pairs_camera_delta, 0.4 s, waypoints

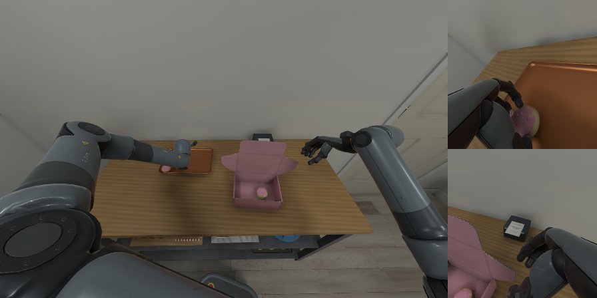R 345 32 608, -47 69 55, 4 -61 79, 40, tips 17 19 124, 26 75 125, 6 75 124, -15 75 121. L -272 87 864, -1 71 70, 87 35 -34, 29, tips 17 -15 108, 27 -78 109, 6 -44 68, -13 -41 61. Base. Head 18 45. Camera 697, 0 -71 -71

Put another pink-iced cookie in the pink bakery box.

R: position x=+0 y=+0 z=+0 grip=+1 thumb thumb_x=+0 thumb_y=+0 thumb_z=+0 index index_x=+0 index_y=+0 index_z=+0 middle middle_x=+0 middle_y=+0 middle_z=+0 ring ring_x=+0 ring_y=+0 ring_z=+0 | L: position x=+0 y=-8 z=-8 rotation rx=-0.1 ry=+0.0 rz=+0.0 grip=-15 thumb thumb_x=+1 thumb_y=-6 thumb_z=-1 index index_x=-1 index_y=+7 index_z=-2 middle middle_x=+0 middle_y=+0 middle_z=-3 ring ring_x=+0 ring_y=-1 ring_z=-3 | base forward=+0 left=+0 turn_left=+0.0
